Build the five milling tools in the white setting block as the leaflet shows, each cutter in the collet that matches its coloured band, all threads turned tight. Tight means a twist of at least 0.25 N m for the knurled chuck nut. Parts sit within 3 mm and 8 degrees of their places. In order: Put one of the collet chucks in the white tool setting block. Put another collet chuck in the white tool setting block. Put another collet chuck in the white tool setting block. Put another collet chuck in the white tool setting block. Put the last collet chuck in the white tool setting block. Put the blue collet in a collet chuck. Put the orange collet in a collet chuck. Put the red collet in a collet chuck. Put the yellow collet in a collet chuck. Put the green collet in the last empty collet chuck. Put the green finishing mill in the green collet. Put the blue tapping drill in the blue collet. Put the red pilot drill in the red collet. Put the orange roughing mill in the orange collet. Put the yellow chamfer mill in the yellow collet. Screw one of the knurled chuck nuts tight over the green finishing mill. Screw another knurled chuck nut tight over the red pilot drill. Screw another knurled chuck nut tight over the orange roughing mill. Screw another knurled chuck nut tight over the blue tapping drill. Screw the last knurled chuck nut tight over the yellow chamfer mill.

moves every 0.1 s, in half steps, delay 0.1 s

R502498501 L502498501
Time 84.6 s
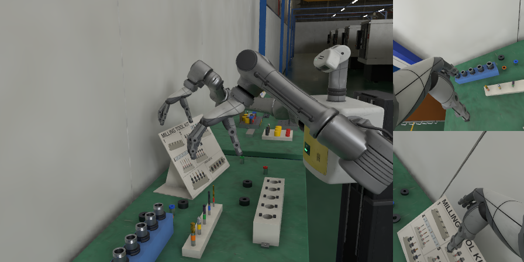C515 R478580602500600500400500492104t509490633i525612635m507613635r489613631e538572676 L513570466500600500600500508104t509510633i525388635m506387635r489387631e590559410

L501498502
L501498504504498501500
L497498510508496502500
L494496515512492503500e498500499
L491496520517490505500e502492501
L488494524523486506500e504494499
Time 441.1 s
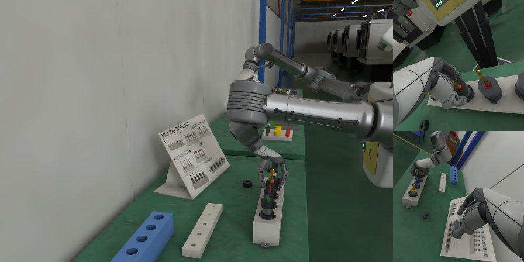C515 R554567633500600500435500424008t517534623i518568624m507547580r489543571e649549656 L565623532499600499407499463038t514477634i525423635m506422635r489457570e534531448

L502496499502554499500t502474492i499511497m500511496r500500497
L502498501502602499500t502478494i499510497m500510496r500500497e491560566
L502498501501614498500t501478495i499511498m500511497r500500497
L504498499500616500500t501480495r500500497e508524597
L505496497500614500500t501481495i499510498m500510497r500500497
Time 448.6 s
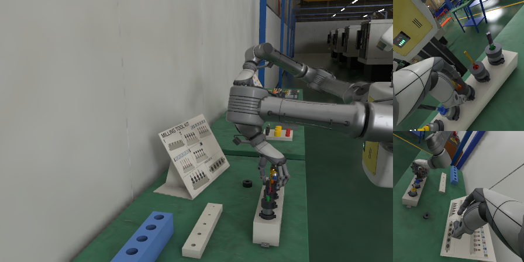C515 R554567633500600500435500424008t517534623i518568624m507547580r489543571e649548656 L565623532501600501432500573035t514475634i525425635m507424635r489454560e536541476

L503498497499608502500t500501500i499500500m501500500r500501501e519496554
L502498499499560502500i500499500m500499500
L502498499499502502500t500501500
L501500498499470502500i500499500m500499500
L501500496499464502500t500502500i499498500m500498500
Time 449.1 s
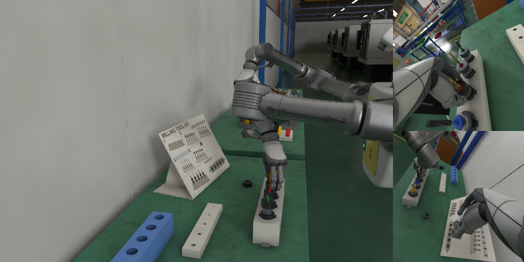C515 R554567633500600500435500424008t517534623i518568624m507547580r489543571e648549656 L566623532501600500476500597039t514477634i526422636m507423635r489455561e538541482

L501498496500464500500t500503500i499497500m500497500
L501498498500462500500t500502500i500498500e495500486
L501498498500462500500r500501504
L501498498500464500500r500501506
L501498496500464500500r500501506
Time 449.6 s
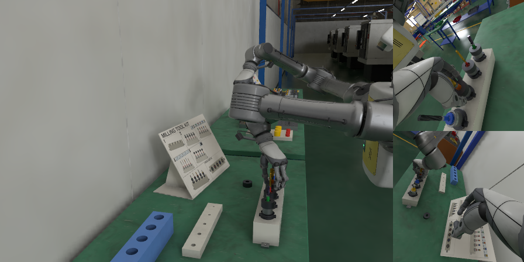C515 R554567633500600500435500424008t517534623i518568624m507547580r489543571e649548656 L565623532500600500444500583044t514480634i525420636m507420635r489456563e537541477

L503498497502462501500t500499500r500501506
L503498497502462501500e493502478
L501498496501460498500r500500503
L501500496501436498500e490500458
L501500496502408501500
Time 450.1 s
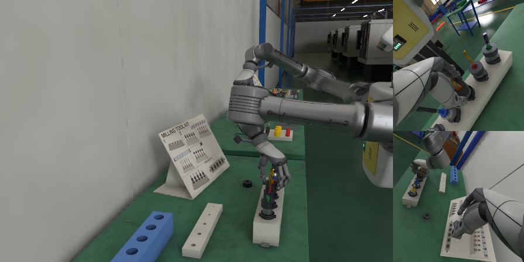C515 R554567633500600500435500424008t517534623i518568624m507547580r489543571e649549656 L565623532500600500418500557043t514479634i526420636m507420635r489457571e535541469

L501498496502392501500e489484415
L501498496502388501500t500498500i500502500m500502500
L501498496502388501500t501495500i500505500m500505500e502460414
L503496497502398499500t501491498i500504499m500504499
L502496499502470499500t502479495i499510498m500509497r500500497e502490478
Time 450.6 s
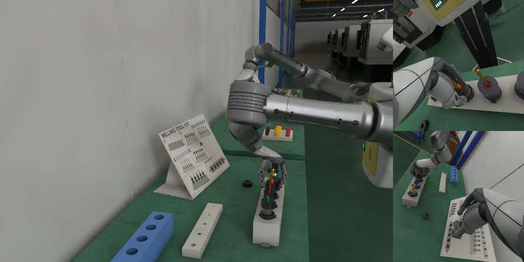C515 R554566633500600500435500424008t517534623i518568624m507547580r489543571e649549656 L565623532499600499407499464038t514476634i526423636m507423636r489456571e534532448

L502498499502554499500t502478495i499510498m500509497e493538535
L502500499501602498500t502479495i499510498r500500497
L502498499500614500500t501480495r500500497e499544591
L505498497500616500500t501483496i499508498m500507498r500500497
L505498497500616500500t501485496i499507498m500506498r500500497e514514597
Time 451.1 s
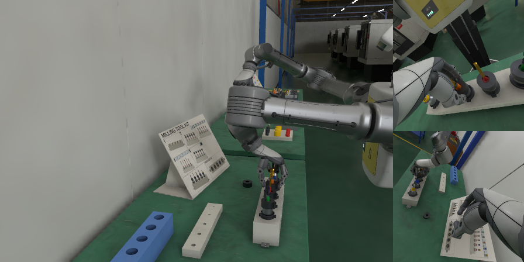C515 R553567633500600500435500424008t517534623i518568624m507547580r489543571e649548656 L565623532500600501402500520034t515474634i526424635m507424635r489456567e533541463

L505498497500614500500t500487497i499506499m500505498r500499497
L503498497499616502500t500490498i499504499m500503499e522500584
L503498497499616502500t500496500i500502500m500501500r500500501
L503498497498606501500t500499500i501500500m500500501
L503498497498532501500t500501500i500499500m500499500e507500520
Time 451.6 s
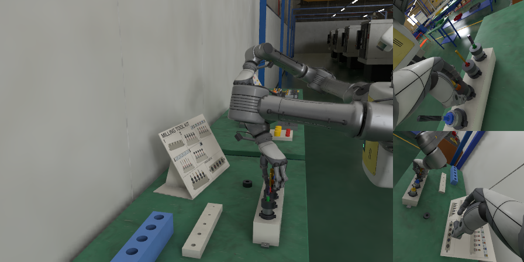C515 R554567633500600500435500424008t517534623i518568624m507547580r489543571e649548656 L565623532501600501466499594036t514476634i526423635m507424635r489456564e538542481

L503498497499448502500
L501498496499400502500i499499500m500498500e486504459
L499498498500388500500t500502500i500497500m500497500
L499498498500386500500e482496425
L501498496500388500500i500499500
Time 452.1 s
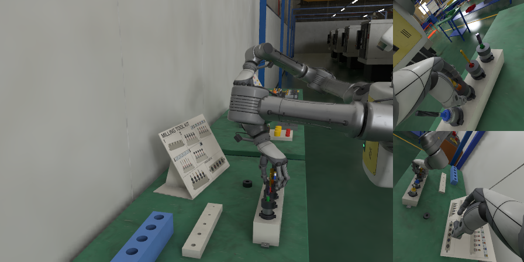C515 R554567633500600500435500424008t517534623i518568624m507547580r489543571e648549656 L565623532500600500420500560041t514478634i525421635m507421635r489456565e535541469

L503498497502388499500r500500501e488486410
L503498497502388499500t500497500m500501500r500500506
L501498496502386501500t501495500i500504500m500504500e500466411
L501498496502398499500t500495499i500501500m500502500r500500504e508450430
L503496497502470499500t501486497i499506499m500506498r500500499
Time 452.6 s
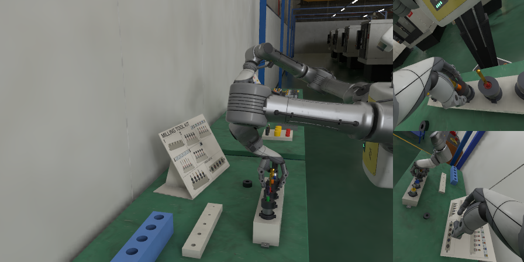C515 R554566633500600500435500424008t517534623i518568624m507547580r489543571e649548656 L565623532499600499407499463038t514477634i525422635m507423635r489456571e534532448

L503498497502556501500t502476494i499510498m499510497r500500497
L502500501502602501500t502475493i499510498m499511496r500500497e492556570
L502498501501614498500t502476493r500500497
L504498501500616500500t501478494i499508498r500500497e507528599
L506498500500616500500t501481495i499508498m500509497r500500497e515514603
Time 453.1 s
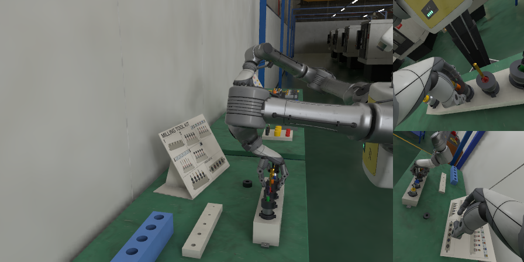C515 R553567633500600500435500424008t517534623i518568624m507547580r489543571e649549656 L565623532500600501402500520034t515474634i525424635m506423635r489456567e533541463

L506498500499614502500t501482495i499507498r500499497
L504498499499612502500t500486497i499505499m500506498e520504582
L505498497498588501500t500494499i500502500m500503499r500500501
L505498497498560501500t500501500i500500501m499500500
L505498497500544500500i500499500m500499500
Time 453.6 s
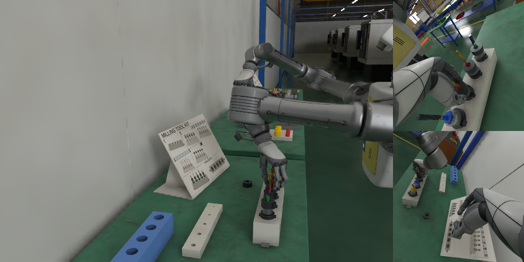C515 R554567633500600500435500424008t517534623i518568624m507547580r489543571e649548656 L565623532500600500455500589036t514475634i525424635m507423635r489456565e537542479

L505498497500540500500
L503498497500538500500t500499500i500499500m500499500e509496523
L501498498499532502500t500501500i500498500m500498500
L502498499499484502500m500499500
L503500497500426500500
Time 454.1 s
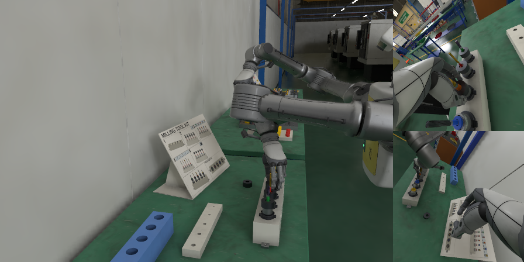C515 R554567633500600500435500424008t517534623i518568624m507547580r489543571e649548656 L566623532500600500483500599040t514477634i525421635m506421635r489456566e538541482

L499500496500394500500t500501500r500500502e483506448
L497498495500386500500t500501500m500499500r500501503
L501498496502386501500t500501500e481500423
L503498497502386501500r500500503e483494413
L503498497502386499500i500499500r500500502e488486410
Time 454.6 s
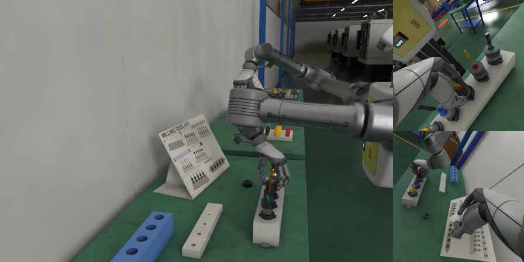C515 R554567633500600500435500424008t517534623i518568624m507547580r489543571e649548656 L565623532499600500410499543042t514478634i525421635m506420635r489457568e534541465

L501498496502386499500t500499500i500501500m500501500r500500503
L499498496502386499500t500499500i500504500m500504500e501466409
L501496496502396499500r500500501
L502496499502470499500t500499500i500499500m500499500
L502498499502556499500t501491498i500502499m500502499r500500499e493540535
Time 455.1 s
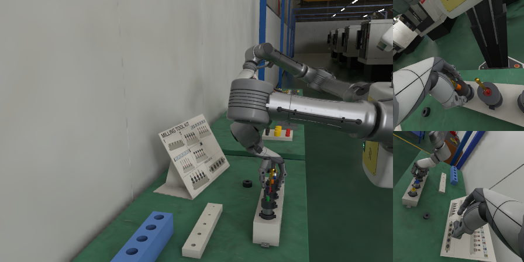C515 R554566633500600500435500424008t517534623i518568624m507547580r489543571e649549656 L565623532499600499412499452039t514478634i525424635m506422635r489457571e534534447

L500500500501600498500t502479495i499508498m500508497r500500497
L502500501501612498500t503467490i498515496m500515495r500500497e500540595
L504498499500614500500t503467489i498516496m500514495r500500497
L504498499499612502500t503468490r500500497e514516599
L505498497499586502500t502470490m500513496r500500497
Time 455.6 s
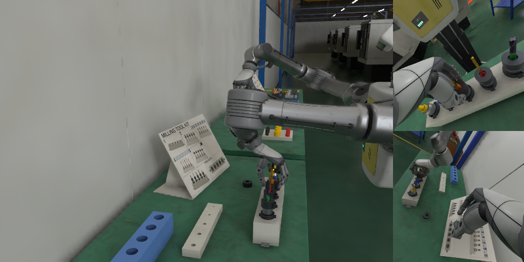C515 R553567633500600500435500424008t517534623i518568624m507547580r489543571e649548656 L565623532500600501408500540033t515474633i525424635m507424634r489457568e534543467

L505498497498558501500t502473492i499514497m500511497r500500497
L505498497498542499500t502477494i499511498m500509498r500499497e509500535
L503498497500538500500t501480495i499509498m500508498r500499497
L503498497499538502500t501484496i499507498m500506498r500499497
L505498497499538502500t500489498i499505499m500504499
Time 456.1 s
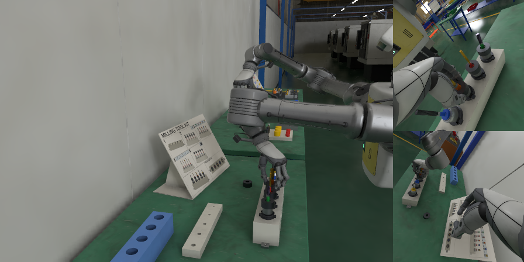C515 R554567633500600500435500424008t517534623i518568624m507547580r489543571e649549656 L565623532501600501438500579034t515474634i526424635m507424635r489456563e536543476

L505498497500538500500t500495500i500502500m500502500r500500501
L503498497500538500500t500499500i500500501m500499500e508498525
L503500497499538502500t500500499i500499500
L503500497499538502500
L502498499500538500500t500500499i500499500m500499500
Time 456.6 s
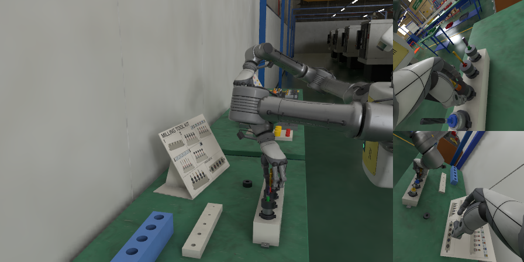C515 R554567633500600500435500424008t517534623i518568624m507547580r489543571e649548656 L565623532500600500468500595038t514476634i526423635m507423635r489456563e538542481

L501498498500532500500t500502500i500497500m500497500e511476521
L501498496500482500500m500496500e508468510
L501498496499426502500m500497500
L501498496502394501500t500502500i500501500m500499500r500501501
L499500496502386501500t500501500i499500500r500501504
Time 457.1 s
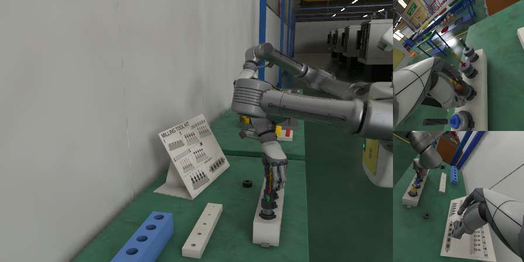C515 R554567633500600500435500424008t517534623i518568624m507547580r489543571e648548656 L566623532500600500452500588043t514478633i526420635m507419635r489456564e537539478

L499498496501386498500r500501506e479508422
L501498496501386498500r500500506
L502498499501386498500e487490408
L503498497501386498500t500500501i500501500r500500502
L501496498502384501500t501496501i500505500m500504501e502460414
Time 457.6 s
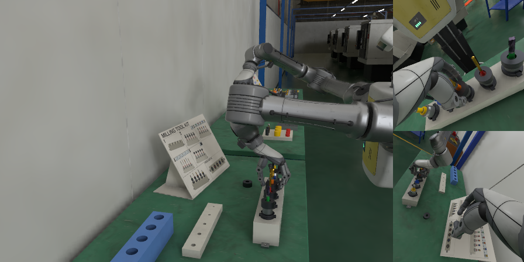C515 R554567633500600500435500424008t517534623i518568624m507547580r489543571e649548656 L565623532499600499400499504044t514479633i525420635m507419635r489457571e533537456

L501498496502390501500e510440428
L503496497502428499500t501495500m500505500
L502496499503470497500t500493499m500502499
Lt501483496i499506498m500506497r500500497
L501498498t502477494i499509498m499508497
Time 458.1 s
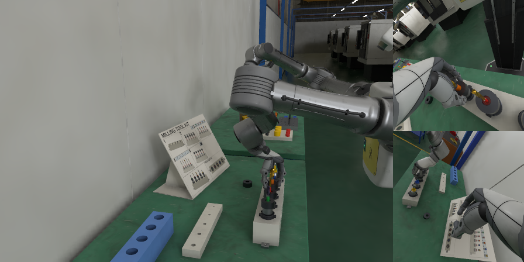C515 R554567633500600500435500424008t517534623i518568624m507547580r489543571e649548656 L565623532500600499417500444037t514477634i525424635m507424635r489457571e535528446

L503498497502506501500t501481495i499508498m499506498r500500497
L505498497501540502500t501481496i499509498m499508498r500500497e493532521
L504498499499582502500t501483496r500500497
L502498499498608499500t501483496m500507498r500500497e491562576
L502498499499614498500t501484496i500508498m501506498r500499497e499544591
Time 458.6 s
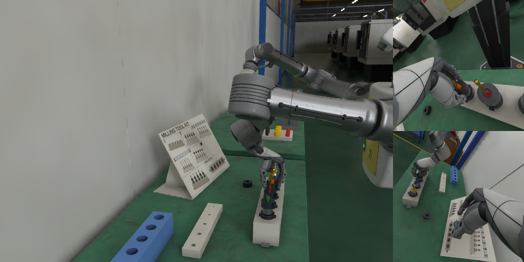C515 R554566633500600500435500424008t517534623i518568624m507547580r489543571e649549656 L565623532499600500402499480035t514475634i525425635m506425635r489457566e533537454

L504498499500614500500t500486497i500507499m501505499r500499497
L503498497499614502500t500487497r500499497e514520599
L503498497499614502500t500487498m500504499e519508594
L503498497498614501500t500490498i499505499m500503499r500499499
L501498496498614501500t500496500i500502500m500501500e521500570
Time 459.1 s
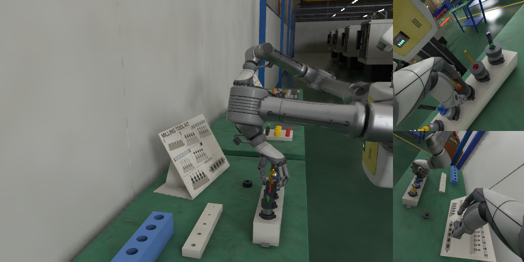C515 R554567633500600500435500424008t517534623i518568624m507547580r489543571e649548656 L565623532501600501432500574035t514475634i526424636m507425635r489456562e536541476

L501498496499604502500t500500499i500501500m500499500r500500501
L501498496499532502500t500501500i500500499e509496523
L501498496499446502500i500500499m500499500r500501501
L499498496499398502500t500501500i500499500m500498500e485502455
L499498498500386500500t500502500i500497500m500497500
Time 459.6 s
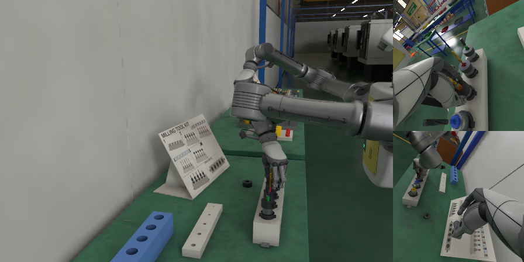C515 R554567633500600500435500424008t517534623i518568624m507547580r489543571e648549655 L566623532500600500452500588038t514478634i526423635m507424635r489456563e537541477

L501498498500384500500t500502500e481500423
L503498497501386498500m500498500r500500502
L503498497502386499500t500501500r500501505e488484410
L501498496502384501500t500497500m500501500r500501508
L501498498502384501500t501494500i500504500m500504500e501462409
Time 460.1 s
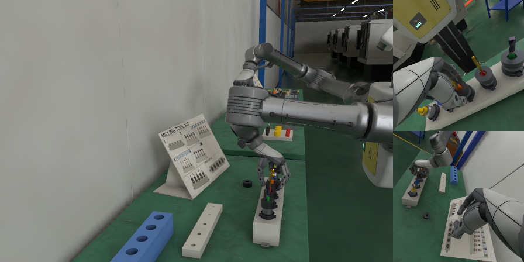C515 R554567633500600500435500424008t517534623i518568624m507547580r489543571e649549656 L565623532499600500400499504043t514480634i526420635m507421635r489457566e533537456

L501496496502396499500e508452430
L503496497503468497500t500499500
L502498499502554499500t500494499i499500500m500502499e492542531
L500500500501600498500t501484496i499504499m500507497r500499498
L502498501499612498500t502475493i499509498m500510496r500500497e500542595
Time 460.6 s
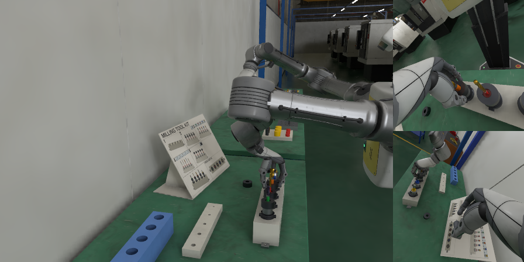C515 R554566633500600500435500424008t517534623i518568624m507547580r489543571e649548656 L565623532499600501402499480037t514476634i525423635m507424635r489457571e533538454

L504498499498614499500t502479494r500500497
L505498497500614500500t501480495r500500497e514516597
L504498493499614502500t501482496i499511498m500508498r500500497
L502498492499614502500t500486497i499509498m500505499e522500584
L502498494498614501500t500494499i500503500m501502500r500500501e522498574
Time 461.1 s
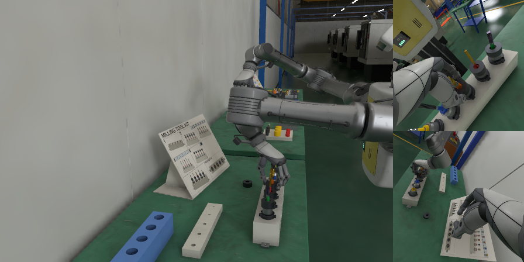C515 R554567633500600500435500424008t517534623i518568624m507547580r489543571e649548656 L566623533501600501432499573032t515473634i525422635m506427634r489456566e536541476

L500500494498610501500t500501500i500500499m501497501r500500502
L499500496499574502500i500499500m500495501
Lt500502500m500496500
L501498498t500501500i500499501m500498500
L501498498499500502500i500498500m500498500
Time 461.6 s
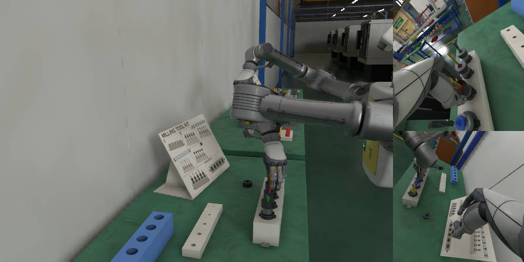C515 R554567633500600500435500424008t517534623i518568624m507547580r489543571e648548656 L565623532501600500489500599038t514476634i525421635m506424634r489457568e539542483

Lt500500499i500499500
Li500501500
L501498496502494501500t500501500m501499501r500500504
L501498496502464501500t500502501i500504500m501503501e498498493
L503500497500434500500i500505500
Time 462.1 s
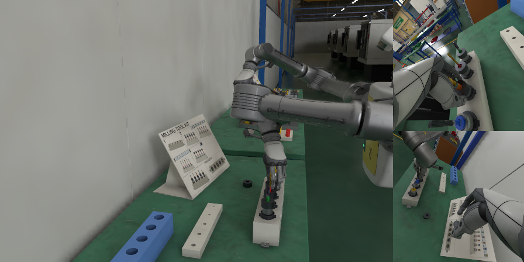C515 R554567633500600500435500424008t517534623i518568624m507547580r489543571e648548656 L565623532500600500485500599040t514477633i525421636m507422635r489457570e538541482

L501498498500446500500i500505500m500505500
L501498498t500497500i500501500m500501500
L502500499500504500500t501484497i500506498m499507497r500500498
L502502499500516500500t503472492i499512496m499512495r500500497
L502500499500524500500t503465488i498517495m499517493r500500497
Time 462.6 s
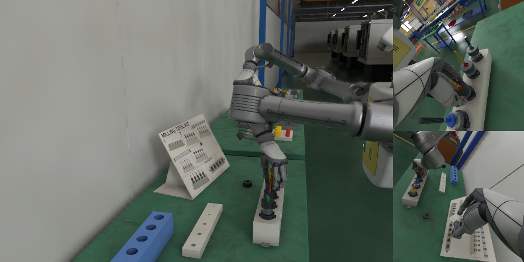C515 R554567633500600500435500424008t517534623i518568624m507547580r489543571e649549656 L565623532500600500460500591035t514476634i526425635m507425635r489457571e538542480

L503500497500532500500t503467489r500500497
L501498496500536500500t503467489i498518495m500517494r500500497e506496516
L501498496500534500500t503467489r500500497
L501500496500522500500t503467489i498519495r500500497
Lt502467489r500499497
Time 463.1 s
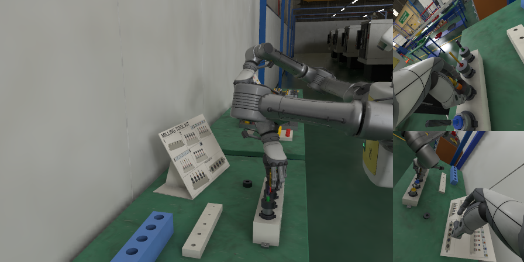C515 R554566633500600500435500424008t517534623i518568624m507547580r489543571e648548656 L566623532500600500485500599032t515474634i525425635m506428634r489456566e539541483

L497498497502504501500t502467489m500514495r500499497
Lt502467489r500499497
Lt502467489
Lt502468489r500499498
L501498498500500500500t502468489
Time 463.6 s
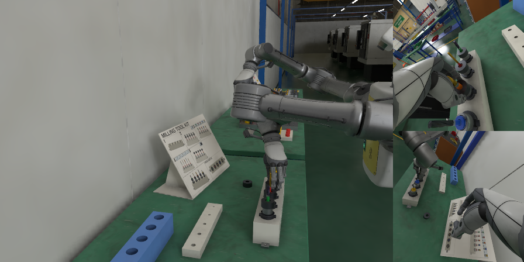C515 R554567633500600500435500424008t517534623i518568624m507547580r489543571e648548656 L566623532501600500487500599032t515474634i525425635m505428635r489455561e539541483

Lt501468489r500498499
Lt501468488
Lt501468489
L503498497500500500500t501468489
Lt500468489m501514494
L501498498t500468489
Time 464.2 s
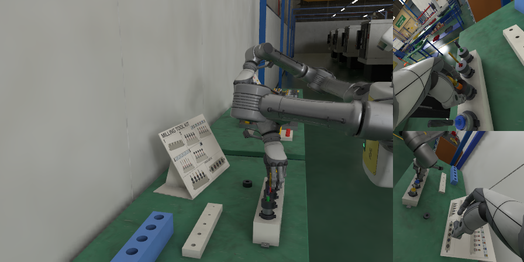C515 R554567633500600500435500424008t517534623i518568624m507547580r489543571e648548656 L566623532501600500486501599032t515474634i525424635m505428635r489453560e539541483

Lt500468489
Lt500468489
Lt499483496i499510498m500507498
Lt500499500i499500500m500501500
Lt500501500i500499500m500499500
hold
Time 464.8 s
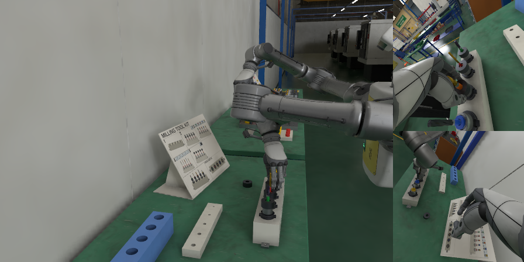C515 R554567633500600500435500424008t517534623i518568624m507547580r489543571e648548656 L566623532501600500486501599035t514476634i524423636m506427635r489453560e539541484

Lt500500499i501500500m500499500
Lt500501500i500499500
Lt499504500i500495500m500495500
Lt499505500i500494499m501492499r500502505
Lt499503500i500496500m501493500
Lt500501500i501500500m501497500r500501506
Lr500501506
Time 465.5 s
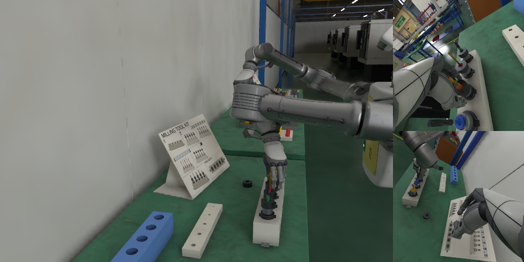C515 R554567633500600500435500424008t517534623i518568624m507547580r489543571e649548656 L566623532501600500486500599047t513481634i525417635m507418635r489455565e539541484

Li500502500r500501505
Lt500499500i500501500r500501504
hold
hold
L499498496500506500500
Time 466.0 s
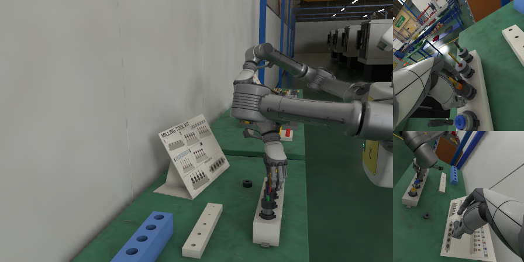C515 R554567633500600500435500424008t517534623i518568624m507547580r489543571e649548656 L566623532501600500486500599045t514480634i526419635m507418635r489456571e539541483

L499496496501504502500t500495500i500503500m500503500r500500499
L499498496501468502500t500499500i500501500m500501500r500500501
L501498498500434500500t500497500i500502500m500502500r500501500
L501498498501434498500t500502500i500499500m500499500r500500501e491504477
L499498498500454500500
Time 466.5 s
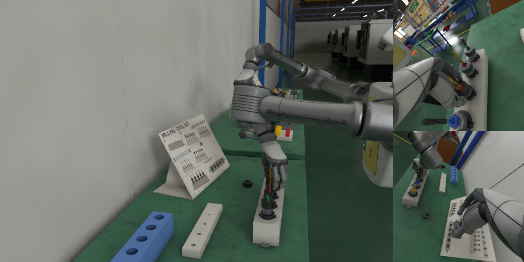C515 R554567633500600500435500424008t517534623i518568624m507547580r489543571e648548656 L565623532500600500456500590042t514478634i526421635m507420635r489457571e537542479

L501498496500466500500
L503498497500468500500
L503498497502468501500
L503500497500464500500
L501500496501444498500e491502465
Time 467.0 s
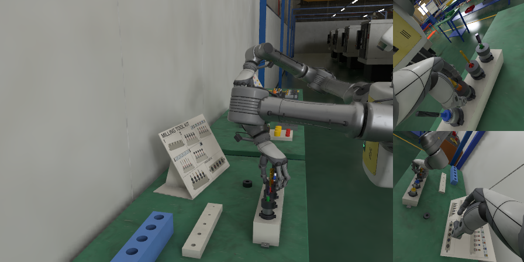C515 R554567633500600500435500424008t517534623i518568624m507547580r489543571e649548656 L566623532500600500430500572044t514479634i526420635m507419635r489456572e536542474

L501498498502420499500
L501498496502408501500t500499500e487494431
L501498496500406500500
L501498496500406500500e493484422
L503498497502406499500t500499500i500502500m500501500e498476421
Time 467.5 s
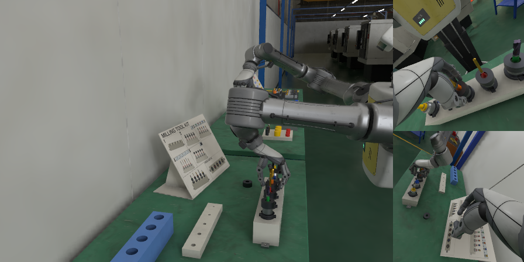C515 R554567633500600500435500424008t517534623i518568624m507547580r489543571e649548656 L565623532499600499400499500044t514479634i526420635m507419635r489456572e533539457

L501498498502406499500t501496500i500505500m500505500
L501498498502418499500t500500501e508458446
L503498497502488501500t500500501i500501500m500501500
L503498497502566501500t500492498i499502499m500501499r500500499e493540544
L500500500502606501500t502478495i499509498m500509497r500500497
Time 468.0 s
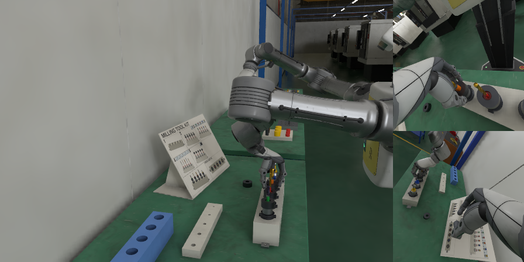C515 R554566633500600500435500424008t517534623i518568624m507547580r489543571e649548656 L565623532499600500404499472039t514478635i525424635m507423635r489456571e533536450

L502498501500614500500t503470492i499514497m499513496e501540593
L504498499498614499500t502472492i499514497r500500497
L505498497500616500500t502474493r500500497e515512601
L503498495500478500500t502476493m501510497r500500497
Lt501477493m502506498r500500497
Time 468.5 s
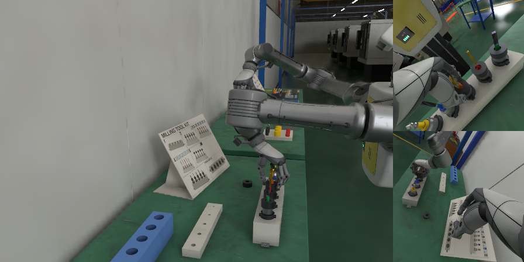C515 R554567634500600499435499424008t517534623i518568624m507547580r489543571e649548656 L566623533500600501407499537031t515474634i526424635m505429634r489456566e534542465

L495496486500464500500t501477493i498515496r500500497
L500500492t501477493r500499497
Lt501477493r500499497
Lt501483496i497510498m500504499r500500498
L502502492500496500500t500494499i499503499m500501500r500501501
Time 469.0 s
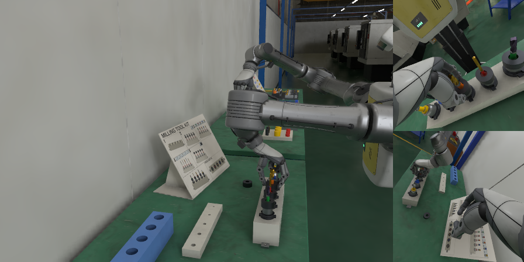C515 R554567633500600500435500424008t517534623i518568624m507547580r489543571e649548656 L565623533500600501403500523031t515474634i527424635m507428633r489455562e533542461

L502502492498492501500i498503499m500499501r500501509
L502502492498486501500t502481496i497510498m500505499r500500507e501494498
L502502494498482499500t504467489i497516496m500512496r500499501
L502502494500488500500t504463487i497518495m499514495r500500497
L502502494500498500500t504463487i497518495r500500497
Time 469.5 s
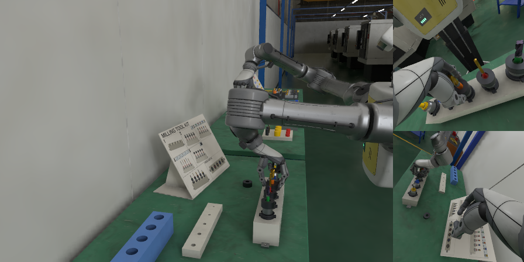C515 R554567633500600500435500424008t517534623i518568624m507547580r489543571e649548656 L565623532500600500401500513032t515474634i527424635m507428634r489456567e533541459

L502502492500508500500t504464487r500500497
L502504492500514500500t504464487m500513495
L503504495500522500500t504464487r500499497
L502504492500530500500t504464487i497519495r500499497
R501498496 L502504492499534502500t503465487e505502536
